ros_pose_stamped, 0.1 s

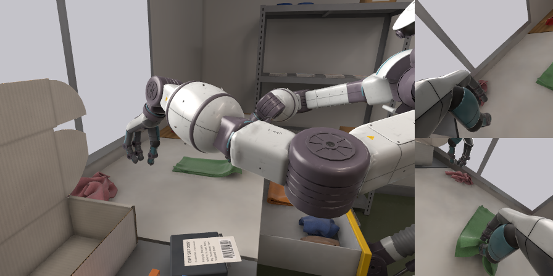R 692 -91 864, 5 1 -100, 100 -4 5, 0, tips 23 50 151, 29 72 154, 6 70 153. L 949 180 946, 0 0 -100, -95 30 0, 30, tips 22 -33 153, 30 -83 155, 6 -84 154. Base. Camera 574 897 1273, 22 -93 -31, -97 -23 1
right_pose: {position: {x: 0.6922, y: -0.0908, z: 0.8635}, orientation: {x: 0.719, y: 0.694, z: 0.020, w: 0.014}}
right_gripper: {position: 0.0002}
right_thumb: {thumb_x: 0.0227, thumb_y: 0.0504, thumb_z: 0.1509}
right_index: {index_x: 0.0291, index_y: 0.0719, index_z: 0.1540}
right_middle: {middle_x: 0.0061, middle_y: 0.0702, middle_z: 0.1534}
left_pose: {position: {x: 0.9487, y: 0.1804, z: 0.9459}, orientation: {x: 0.591, y: -0.807, z: 0.000, w: 0.001}}
left_gripper: {position: 0.0299}
left_thumb: {thumb_x: 0.0216, thumb_y: -0.0330, thumb_z: 0.1528}
left_index: {index_x: 0.0299, index_y: -0.0828, index_z: 0.1547}
left_middle: {middle_x: 0.0057, middle_y: -0.0836, middle_z: 0.1543}
base: {forward: 0.0000, left: 0.0000, turn_left: 0.000}

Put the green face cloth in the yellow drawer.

right_pose: {position: {x: 0.6979, y: -0.0910, z: 0.8915}, orientation: {x: 0.719, y: 0.695, z: 0.015, w: 0.009}}
right_gripper: {position: 0.0000}
right_thumb: {thumb_x: 0.0245, thumb_y: 0.0690, thumb_z: 0.1436}
right_index: {index_x: 0.0290, index_y: 0.0557, index_z: 0.1477}
right_middle: {middle_x: 0.0065, middle_y: 0.0634, middle_z: 0.1503}
left_pose: {position: {x: 0.9490, y: 0.1802, z: 0.9458}, orientation: {x: 0.591, y: -0.807, z: 0.000, w: 0.001}}
left_thumb: {thumb_x: 0.0215, thumb_y: -0.0331, thumb_z: 0.1528}
left_index: {index_x: 0.0299, index_y: -0.0833, index_z: 0.1548}
left_middle: {middle_x: 0.0062, middle_y: -0.0836, middle_z: 0.1543}
